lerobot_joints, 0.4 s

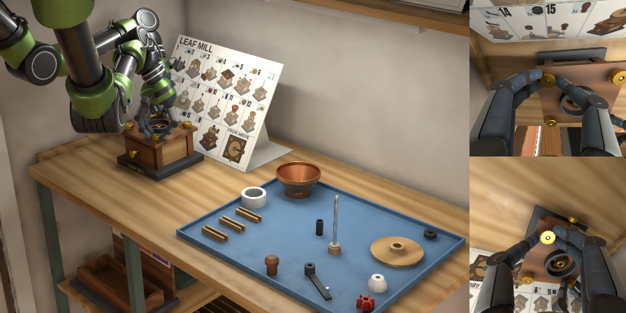R joints -39 20 81 -32 -105 -88, 498 64 123, -7 12 -99, -48 87 15, 22, tips 0 -22 145, 12 16 145, -12 17 146. L joints 1 24 74 38 -103 86, 607 176 123, 1 4 -100, -16 -99 -4, 21, tips 0 21 144, 12 -17 146, -12 -17 146. Torso joints 783. Base. Camera -572 -1283 880, 64 63 -44, 70 -72 -3
{"right_j1.pos": -38.6, "right_j2.pos": 20.2, "right_j3.pos": 81.0, "right_j4.pos": -32.3, "right_j5.pos": -104.7, "right_j6.pos": -87.8, "right_grip.pos": 17, "right_thumb_x.pos": 0.0, "right_thumb_y.pos": -22.1, "right_thumb_z.pos": 144.8, "right_index_x.pos": 11.5, "right_index_y.pos": 16.5, "right_index_z.pos": 145.5, "right_middle_x.pos": -11.5, "right_middle_y.pos": 16.7, "right_middle_z.pos": 146.1, "left_j1.pos": 1.5, "left_j2.pos": 24.4, "left_j3.pos": 73.9, "left_j4.pos": 37.7, "left_j5.pos": -103.0, "left_j6.pos": 86.4, "left_grip.pos": 16, "left_thumb_x.pos": 0.0, "left_thumb_y.pos": 20.9, "left_thumb_z.pos": 144.5, "left_index_x.pos": 11.5, "left_index_y.pos": -16.8, "left_index_z.pos": 146.2, "left_middle_x.pos": -11.5, "left_middle_y.pos": -16.6, "left_middle_z.pos": 146.1, "t1.pos": 783.3, "forward.pos": 0.0, "left.pos": 0.0, "turn_left.pos": 0.0}

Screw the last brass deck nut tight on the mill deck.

{"right_j1.pos": -36.9, "right_j2.pos": 14.6, "right_j3.pos": 89.0, "right_j4.pos": -17.4, "right_j5.pos": -76.6, "right_j6.pos": -146.9, "right_grip.pos": 16, "right_thumb_x.pos": 0.0, "right_thumb_y.pos": -20.1, "right_thumb_z.pos": 145.3, "right_index_x.pos": 11.5, "right_index_y.pos": 16.6, "right_index_z.pos": 146.6, "right_middle_x.pos": -11.5, "right_middle_y.pos": 15.8, "right_middle_z.pos": 146.6, "left_j1.pos": -1.3, "left_j2.pos": 14.7, "left_j3.pos": 87.9, "left_j4.pos": 20.9, "left_j5.pos": -70.8, "left_j6.pos": 145.5, "left_grip.pos": 15, "left_thumb_x.pos": 0.0, "left_thumb_y.pos": 20.1, "left_thumb_z.pos": 145.5, "left_index_x.pos": 11.5, "left_index_y.pos": -15.4, "left_index_z.pos": 146.7, "left_middle_x.pos": -11.5, "left_middle_y.pos": -15.7, "left_middle_z.pos": 146.6, "t1.pos": 783.3, "forward.pos": 0.1, "left.pos": 0.0, "turn_left.pos": 0.0}
